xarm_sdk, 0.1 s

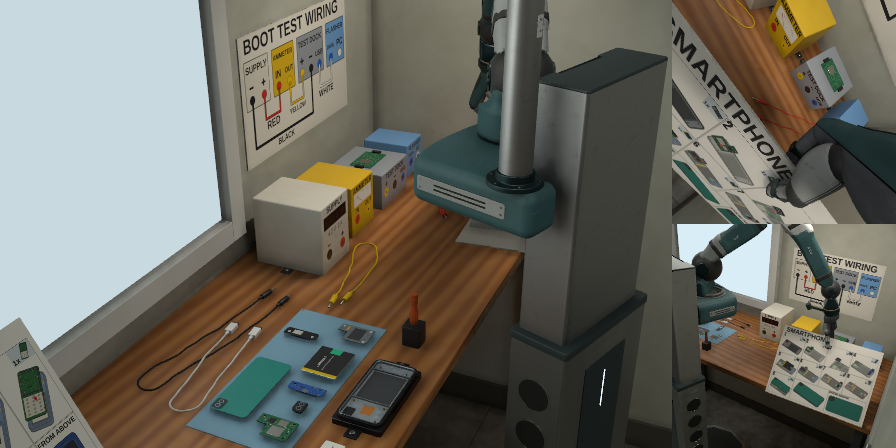R 377 -397 1051, -40 -43 -81, 77 32 -56, 2, tips 14 33 125, 20 50 124, 4 51 124. Base. Camera -763 1199 1755, 66 -61 -45, -69 -72 -4
arm.set_servo_cartesian([376.9, -397.5, 1051.0, -145.4, 11.9, 120.5])
arm.set_gripper_position(19)
arm.move_thumb(13.8, 33.1, 125.1)
arm.move_index(19.5, 49.7, 124.0)
arm.move_middle(3.8, 50.7, 123.9)
base.move(0.0, 0.0, 0.0)

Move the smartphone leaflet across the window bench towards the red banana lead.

arm.set_servo_cartesian([377.7, -397.1, 1049.4, -145.2, 11.9, 120.6])
arm.set_gripper_position(162)
arm.move_thumb(14.8, 27.0, 124.1)
arm.move_index(19.5, 62.4, 125.0)
arm.move_middle(3.3, 62.8, 124.9)
